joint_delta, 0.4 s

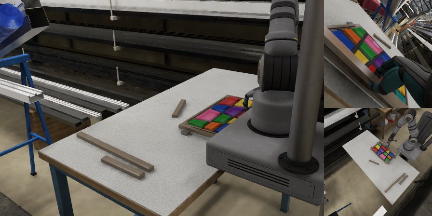R joints 64 25 -12 139 -93 -42 26, 234 -242 53, 4 0 -100, 100 -3 4, 19, tips 12 22 104, 18 53 106, 4 54 105. Torso joints 581. Base. Camera -242 851 575, 59 -70 -39, -77 -63 -4

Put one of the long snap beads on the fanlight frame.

R503524504493511495473486t502514496i499489497m500497499 B500500500
